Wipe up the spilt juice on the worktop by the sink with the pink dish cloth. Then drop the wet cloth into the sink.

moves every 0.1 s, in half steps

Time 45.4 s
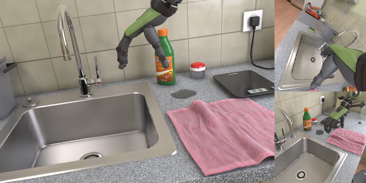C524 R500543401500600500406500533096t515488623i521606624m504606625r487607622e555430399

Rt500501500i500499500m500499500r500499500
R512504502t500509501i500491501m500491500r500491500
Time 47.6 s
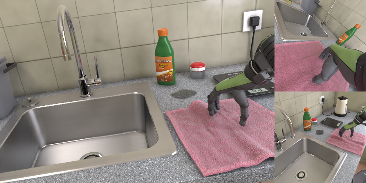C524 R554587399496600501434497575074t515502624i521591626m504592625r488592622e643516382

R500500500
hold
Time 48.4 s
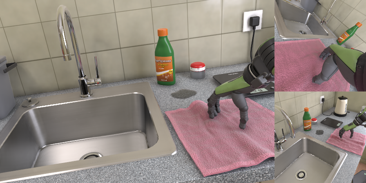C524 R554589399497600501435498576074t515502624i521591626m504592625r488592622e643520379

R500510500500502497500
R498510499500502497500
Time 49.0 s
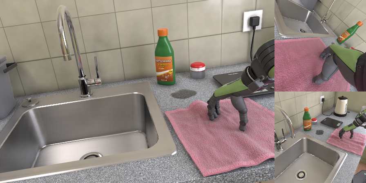C524 R554591399500600502436499577075t515502624i521592626m504592625r488592622e641523376

hold
hold
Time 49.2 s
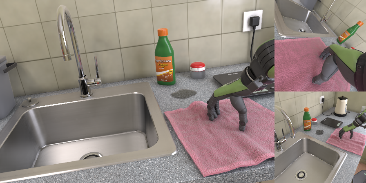C524 R554591399500600501436499577075t515502624i521591626m504591625r488592622e641523376

hold
hold
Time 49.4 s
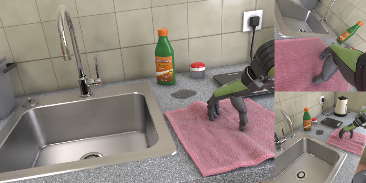C524 R554591399500600501436499577075t515502624i521592626m504592625r488592622e641523376

R502504501498502499500
Rt500506501i500497500m500496500r500496500
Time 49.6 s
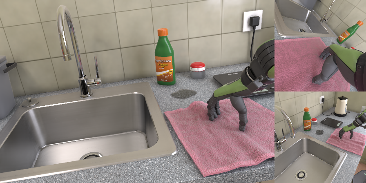C524 R554591399500600501437499577075t515502624i521592626m504592625r488592622e641523376

Ri500496500m500495500r500495500
Rt500506500i500496500m500495500r500495500
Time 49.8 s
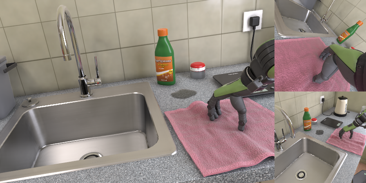C524 R554591399500600501437499577069t515505625i521589626m504589625r488588622e641523376

Ri500496500m500495500r500495500
Ri500495500m500495500r500495500
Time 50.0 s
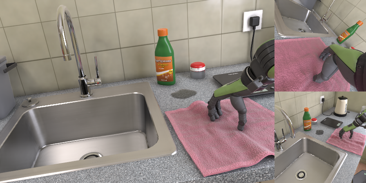C524 R554591399501600501437499577065t515507624i521588625m504586625r488586622e641523376

Rt500505500m500495500r500495500
Rt500505500i500495500m500495500r500495500
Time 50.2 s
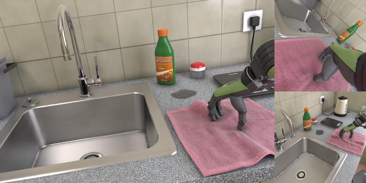C524 R554591399500600501437499577061t515508624i521585625m504584625r488582622e641523376

Rt500505500i500495500m500495500r500495500
Rt501505500i500495500m500495500r500495500
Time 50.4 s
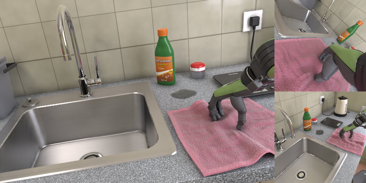C524 R554591399500600501437499577057t514510624i521583625m504581625r488579622e641523376

Rt501505500i500495500m500495500r500495500
Rt500505500i500495500m500495500r500495500
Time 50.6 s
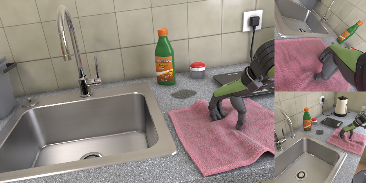C524 R554591399500600501437499577052t515512624i521580625m504578625r488576622e641523376

Rt500505500i500495500m500495500r500495500
Rt500505500i500495500m500496500r500495500
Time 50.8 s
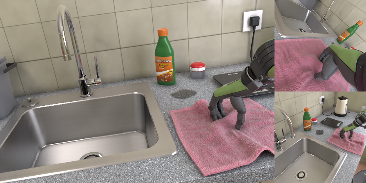C524 R554591399500600501437499577048t515514624i521578625m504575625r488573622e641523376

Rt500505500i500495500m500496500r500495500
Rt500505500i500495500m500496500r500495500
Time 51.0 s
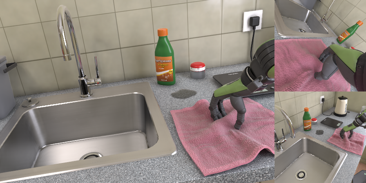C524 R554591399500600501437499577043t515516624i521575625m504573625r488570622e641523376

Rt500505500i500495500m500496500r500495500
Rt500505500i500495500m500496500r500495500
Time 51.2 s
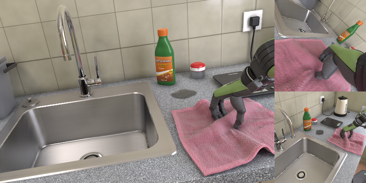C524 R554591399500600501437499577039t515518624i521573625m504571625r488567622e641523376

Rt500505500i500495500m500496500r500495500
Rt501505500i500495500m500496500r500495500
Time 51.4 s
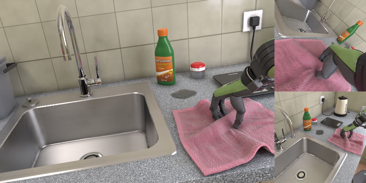C524 R554591399500600501437499577034t514520624i521570626m504568625r488564622e641523376

Rt501505500i500495500m500496501r500495500
Rt500505500i500494500m500496501r500495500
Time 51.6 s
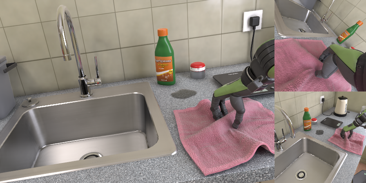C524 R554591399500600501437499577029t515522624i521567626m504566625r488561622e641523376

Rt500505500i500494500m500496500r500495500
Rt500506500i500494500m500495500r500494500
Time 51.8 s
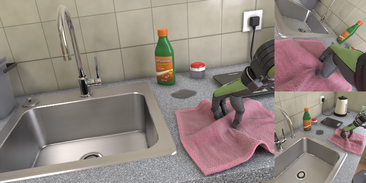C524 R554591399500600501437499577024t515525625i521564626m504563625r488558622e641523376

Rt500506500i500494500m500495500r500494500
Rt500506500i500494500m500495500r500494500
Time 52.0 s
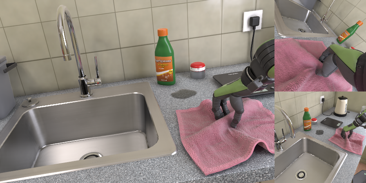C524 R554591399500600501437499577017t515528625i521561626m504560625r488554622e641523376

Rt500506500i500494500m500495500r500494500
R502506501t500506500i500493500m500495500r500494499
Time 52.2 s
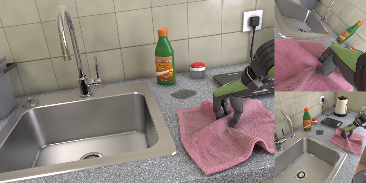C524 R554591399500600501437499577011t514531625i521557626m504557625r488550622e641523376

Rt501507500i500493500m500495500
Rt501507500i500493499m500495500
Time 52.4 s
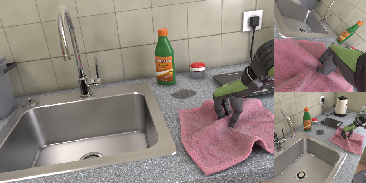C524 R554591399500600501437499577006t514533625i521554627m504554625r487548621e641523376

Rt501507499i500492498m500495500r500499500
Rt501504499m500495500
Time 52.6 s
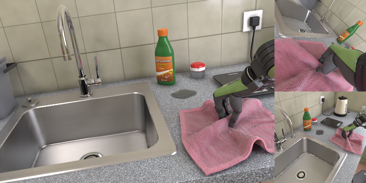C524 R554591399500600501437499577003t514534625i521552626m504552626r487548622e641523376

Ri500497499m500494499
Rt502522493i498488495m500495497
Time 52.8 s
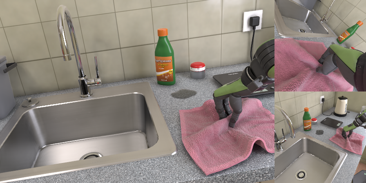C524 R554591399500600501437499577003t514533625i521551626m504550626r487547622e641523376

Rt505539483i497479490m501491494
Rt508550470i497472484m502487491
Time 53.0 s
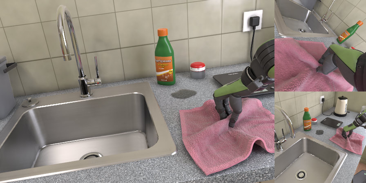C524 R554591399501600501437499577002t514534625i520550625m504551626r487547622e641523376

hold
Rt508548471
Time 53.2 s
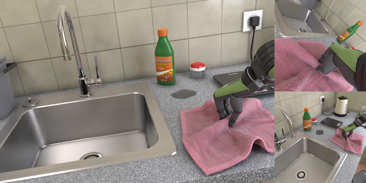C524 R554591399501600501437499577000t515536625i521551626m502550624r487547622e641523376

Rm503487493
hold
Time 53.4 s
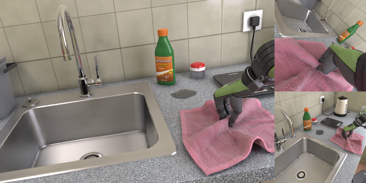C524 R554591399501600501437500577000t515537625i521551626m504551625r487547622e641523376

hold
hold
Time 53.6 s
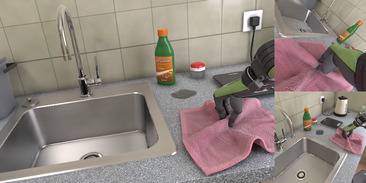C524 R554591399500600501437499577000t515537625i521551626m505551625r487547622e641523376

R498488509501506498500
R496468515504514495500
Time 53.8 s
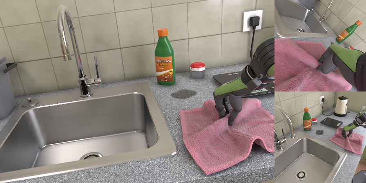C524 R554589400502600502439500579000t515537625i521551626m505551625r487547622e641523376

R490446518505520497500
R489430520508526496500
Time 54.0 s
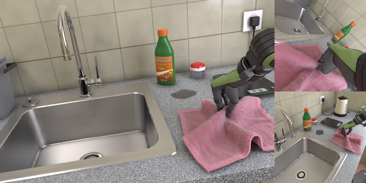C524 R553583402503600504446498584000t515537625i521551626m505551625r487547622e639522379

R489418522511530499500
R487412528513532500500m500486492
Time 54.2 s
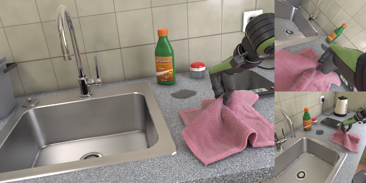C524 R552574405504600508456495590000t515537625i521551626m505551625r487547622e636521383

R487416538514532501500
R485420547514530501500
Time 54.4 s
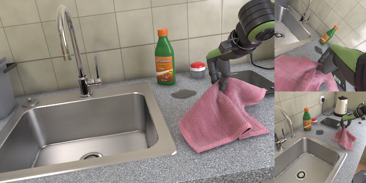C524 R550565409504599512467490594000t515537625i521551626m503551625r487547622e632521387

R480428559514530501500
R476436571514532501500
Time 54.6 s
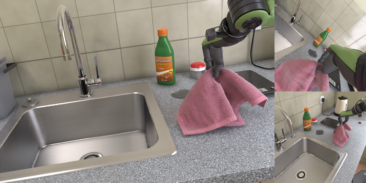C524 R548559414505599516476485596000t515537625i521551626m503550625r487547622e627521390

R473450581512532502500
R471464590509530502500
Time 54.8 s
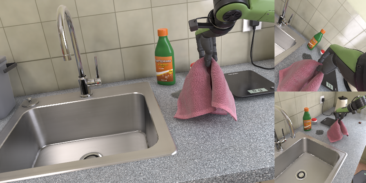C524 R544552425507598520491481598000t515537625i521551626m503550625r487547622e619522393

R470480597506526502500
R470494600500524503500
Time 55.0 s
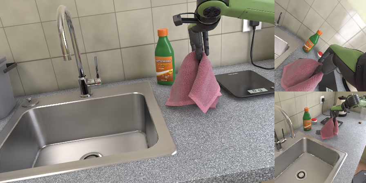C524 R541551436508598520500479598000t515537625i521551626m503550625r487547622e612522395

R472510598497520503500
R473526597496516505500
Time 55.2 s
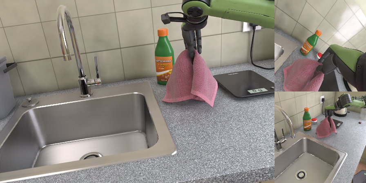C524 R538553446508598518508481598000t515537625i521551626m503550625r487547622e605523396

R477548585492512506500
R482570570489510507500
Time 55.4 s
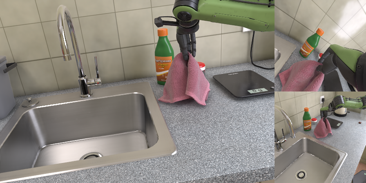C524 R535559455507599514513486598000t515537625i521551626m503550625r487547622e599523396

R488588552489508507500
R493596533488504506500
